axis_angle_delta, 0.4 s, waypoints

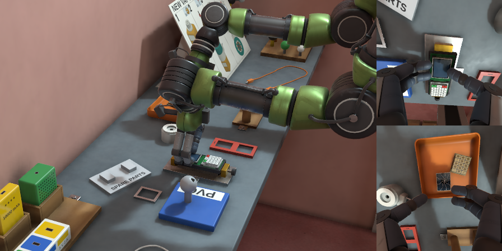R 605 -79 49, 21 2 -98, 0 -100 -2, 41, tips 0 -29 130, 12 29 131, -12 29 131. L 508 160 33, -1 1 -100, -1 -100 -1, 27, tips 0 23 129, 12 -21 131, -12 -21 131. Camera 157 1151 712, 30 -82 -49, -94 -35 2

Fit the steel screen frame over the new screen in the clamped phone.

right position: -11.8 7.6 1.4; rotation: 0.92 0.37 0.09 3.3; gripper: 4.9; thumb: 0.0 -0.4 0.1; index: 0.0 0.4 0.0; middle: 0.0 0.4 0.0
left position: 2.9 8.2 2.1; rotation: -0.07 -1.00 0.01 0.6; gripper: 3.9; thumb: 0.0 0.7 0.1; index: 0.0 -0.7 0.0; middle: 0.0 -0.7 0.0
